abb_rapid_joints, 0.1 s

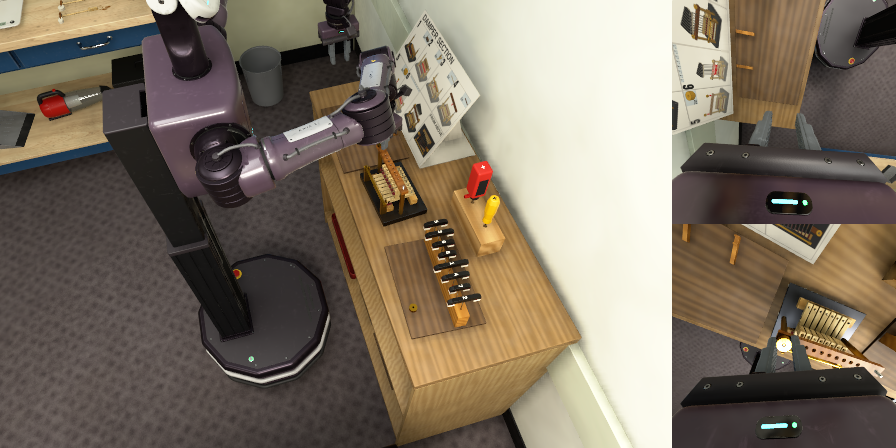R joints 98 -3 -112 73 -71 14 -42, 491 62 155, 0 0 -100, 49 -87 0, 20. L joints 130 61 -130 109 -81 16 -134, 447 335 260, 0 0 -100, -100 -6 0, 33. Torso joints 841. Base. Camera 149 -869 1229, 11 54 -83, 96 -26 -4
T_ROB_R: MoveAbsJ [97.8,-3.4,-111.7,72.6,-70.9,13.7,-42.4], vmax, fine, tool0;
T_ROB_R: g_MoveTo 20.1;
T_ROB_L: MoveAbsJ [130.2,61.4,-130.2,108.7,-80.6,15.7,-134.4], vmax, fine, tool0;
T_ROB_L: g_MoveTo 33.3;
Set_torso [840.6];
Set_base [0.0,0.0,0.0];

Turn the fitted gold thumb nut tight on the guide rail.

T_ROB_R: MoveAbsJ [96.9,-3.2,-110.8,71.9,-71.9,13.0,-18.3], vmax, fine, tool0;
T_ROB_R: g_MoveTo 11.2;
T_ROB_L: MoveAbsJ [130.1,61.4,-130.2,108.7,-80.5,15.6,-134.3], vmax, fine, tool0;
Set_torso [841.6];
Set_base [-0.1,0.0,0.0];
